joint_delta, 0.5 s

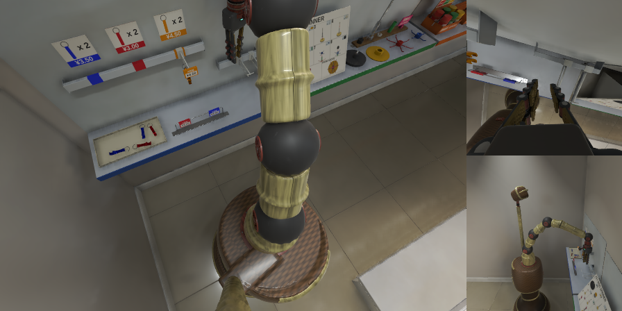R joints 29 25 13 74 1 69 -35, 620 -316 247, 0 1 -100, 11 -99 -1, 28. Torso joints 154. Base. Camera 28 149 825, 35 -27 -89, -61 -79 0

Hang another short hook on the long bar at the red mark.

R533552500457499478646500
